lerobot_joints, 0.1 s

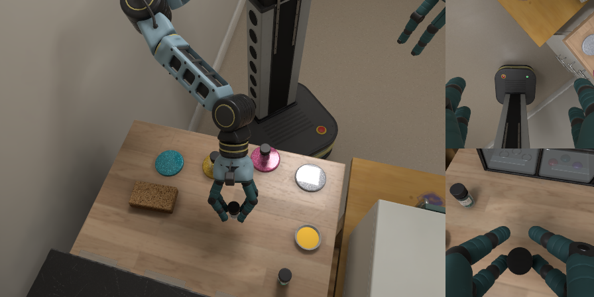R joints 3 78 -18 101 -142 54 -26, 519 -537 964, 55 -36 -75, -55 -84 0, 19, tips 19 -18 131, 19 17 131, -19 19 131, -19 -19 131. L joints 114 3 -95 69 -67 95 -24, 473 -44 1191, 0 0 -100, 0 -100 0, 112, tips 19 66 131, 19 -66 131, -19 -66 131, -19 66 131. Torso joints 777. Camera 767 -636 1704, -47 18 -87, 48 87 -7
{"right_j1.pos": 3.3, "right_j2.pos": 77.8, "right_j3.pos": -18.0, "right_j4.pos": 100.5, "right_j5.pos": -142.0, "right_j6.pos": 53.9, "right_j7.pos": -26.5, "right_grip.pos": 17, "right_thumb_x.pos": 18.6, "right_thumb_y.pos": -17.7, "right_thumb_z.pos": 131.3, "right_index_x.pos": 18.6, "right_index_y.pos": 17.2, "right_index_z.pos": 131.2, "right_middle_x.pos": -18.6, "right_middle_y.pos": 19.1, "right_middle_z.pos": 131.3, "right_ring_x.pos": -18.6, "right_ring_y.pos": -19.1, "right_ring_z.pos": 131.4, "left_j1.pos": 113.7, "left_j2.pos": 3.2, "left_j3.pos": -95.0, "left_j4.pos": 69.0, "left_j5.pos": -66.7, "left_j6.pos": 95.1, "left_j7.pos": -24.1, "left_grip.pos": 100, "left_thumb_x.pos": 18.6, "left_thumb_y.pos": 66.1, "left_thumb_z.pos": 131.0, "left_index_x.pos": 18.6, "left_index_y.pos": -66.1, "left_index_z.pos": 131.0, "left_middle_x.pos": -18.6, "left_middle_y.pos": -66.1, "left_middle_z.pos": 131.0, "left_ring_x.pos": -18.6, "left_ring_y.pos": 66.2, "left_ring_z.pos": 131.0, "t1.pos": 777.3}

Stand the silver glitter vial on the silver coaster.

{"right_j1.pos": 2.0, "right_j2.pos": 78.8, "right_j3.pos": -18.8, "right_j4.pos": 107.0, "right_j5.pos": -142.7, "right_j6.pos": 52.8, "right_j7.pos": -27.3, "right_grip.pos": 17, "right_thumb_x.pos": 18.6, "right_thumb_y.pos": -17.5, "right_thumb_z.pos": 131.5, "right_index_x.pos": 18.6, "right_index_y.pos": 17.6, "right_index_z.pos": 131.3, "right_middle_x.pos": -18.6, "right_middle_y.pos": 11.7, "right_middle_z.pos": 129.1, "right_ring_x.pos": -18.6, "right_ring_y.pos": -12.2, "right_ring_z.pos": 129.0, "left_j1.pos": 113.7, "left_j2.pos": 3.3, "left_j3.pos": -95.0, "left_j4.pos": 69.1, "left_j5.pos": -66.7, "left_j6.pos": 95.1, "left_j7.pos": -24.1, "left_grip.pos": 100, "left_thumb_x.pos": 18.6, "left_thumb_y.pos": 66.1, "left_thumb_z.pos": 131.0, "left_index_x.pos": 18.6, "left_index_y.pos": -66.1, "left_index_z.pos": 131.0, "left_middle_x.pos": -18.6, "left_middle_y.pos": -66.1, "left_middle_z.pos": 131.0, "left_ring_x.pos": -18.6, "left_ring_y.pos": 66.2, "left_ring_z.pos": 131.0, "t1.pos": 777.3}
